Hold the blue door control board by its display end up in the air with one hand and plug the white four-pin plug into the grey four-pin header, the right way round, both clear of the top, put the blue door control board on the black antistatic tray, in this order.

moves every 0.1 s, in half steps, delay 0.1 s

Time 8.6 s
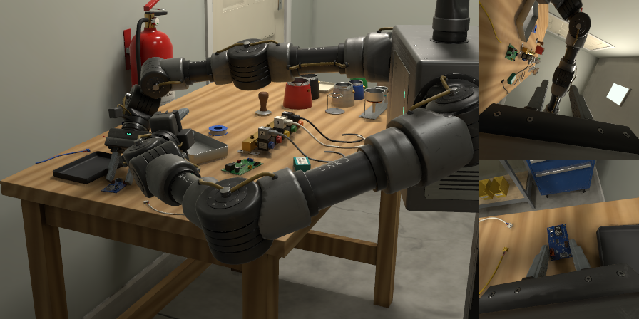C520 R428653636478571433405500531039e506589664 L472606604526494596483401499041e497608485

R510456500500496498500
R522430500501492496500
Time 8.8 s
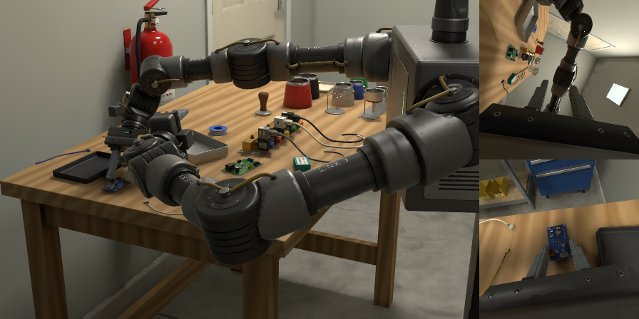C520 R428650636479571433405500531039e507586665 L472606604526494596483402499041e497608485

R536414497501486494500 L502496500
R550404496500482492500 L500498500
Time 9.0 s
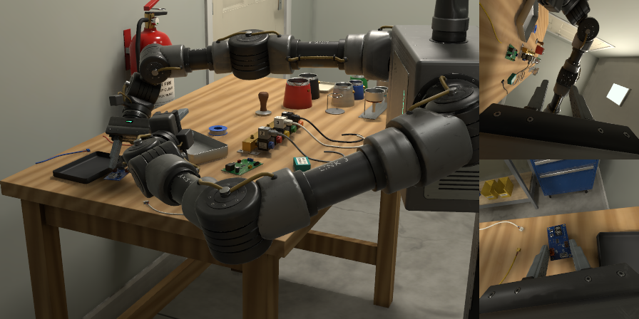C520 R430643636481571432404501528039e507584667 L472606604526494596483402499041e497608485

R564404495498480492500
R576408495498480490500e534432567 L500500500
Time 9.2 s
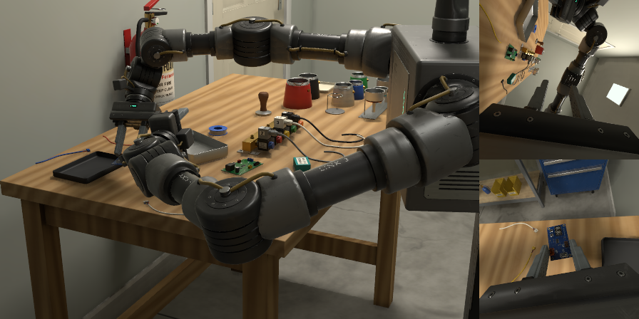C520 R437631635489572431402504520039e510573673 L472606604526494596483402499041e497608485

R586416493498480490500e540440567
R594424489498478490500e541446563
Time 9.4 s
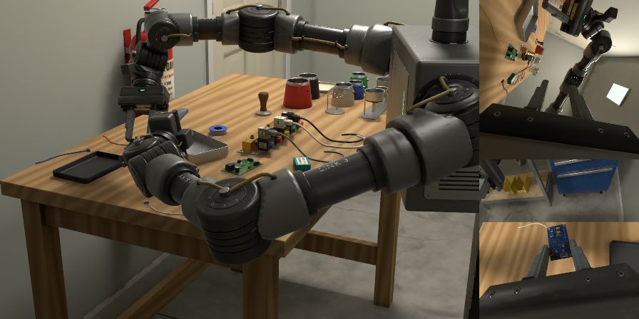C520 R443625635494572431401507515039e512570677 L472606604526494596483402499041e497608485

R596430480498478490500e542450555
R596438472498480490500
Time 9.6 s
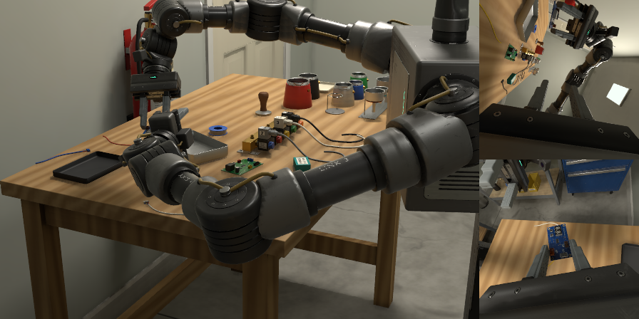C520 R453617634501572430401510508039e516564684 L472606604526494596483401499041e497608485

R592446463498480490500
R581456457498482490500e523476524
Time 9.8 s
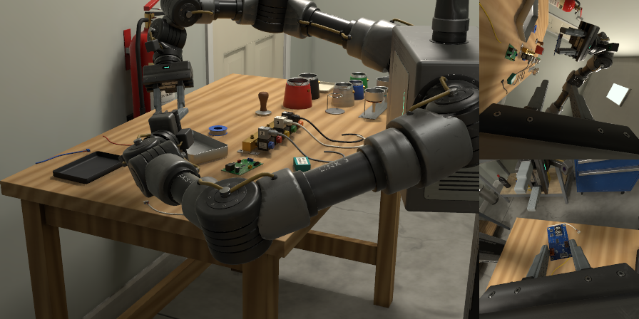C520 R465609629510571430401513500039e522559691 L472606604526494596483401499041e497608485

R563468457498486492500e512482510
R541480461499490494500e505492505
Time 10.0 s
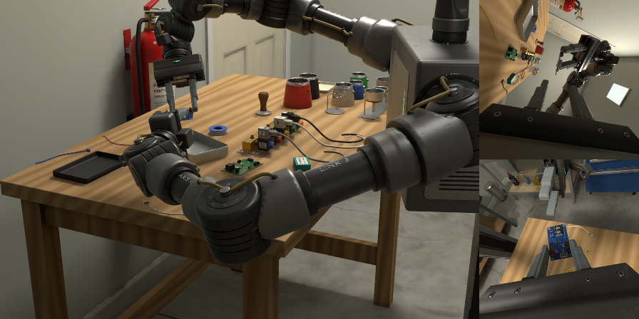C520 R470607626514571431401515495039e523558692 L472606604526494596483401499041e497608485

R521490473
R508498488
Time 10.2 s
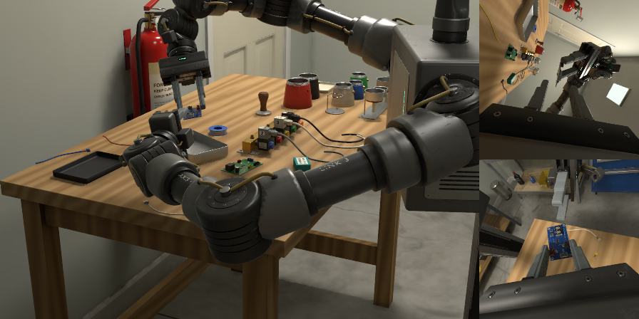C520 R474605622517570431402517492039e524557693 L472606604526494596483401499041e497608485

hold
hold
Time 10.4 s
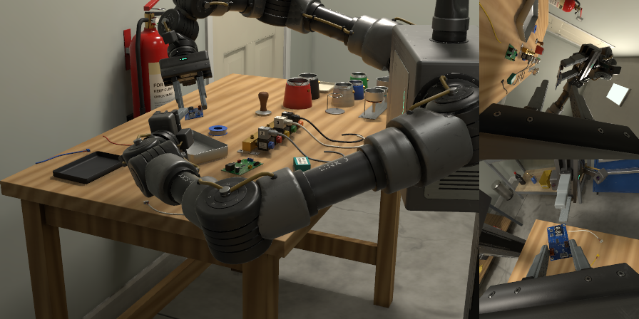C520 R474605622518570431402517492039e523557693 L472606604526494596483402499041e497607485

hold
L502498510502500500500
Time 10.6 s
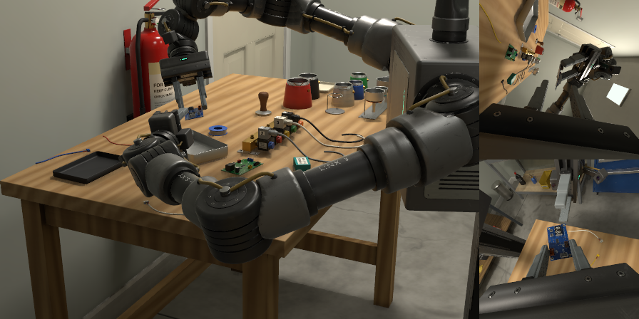C520 R474605622518570431402517492039e524557693 L472606604526495596483402499041e497607485

L505498524
L510498537
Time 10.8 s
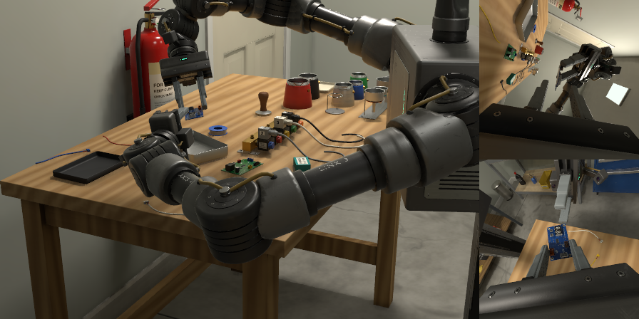C520 R474605622518570431402517492039e524557693 L472606606526494596483402498041e497608487

L511496543
L513496544
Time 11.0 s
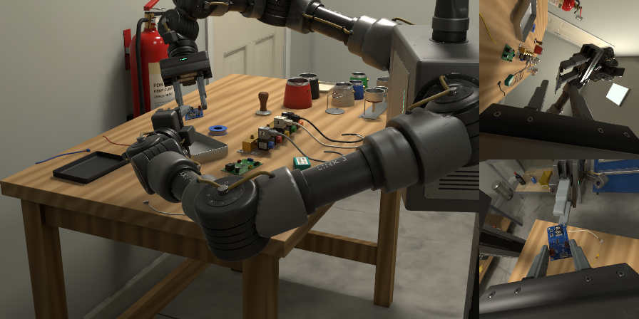C520 R474605622518570431402517492039e524557693 L473606610526494596483402498041e497608489

L513498542
L510498537
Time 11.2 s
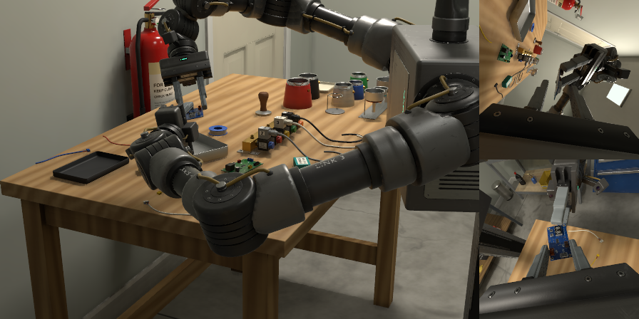C520 R474605622518570431402517492039e524557693 L474605614526494596483402498041e496608492

L508498531
L506498519
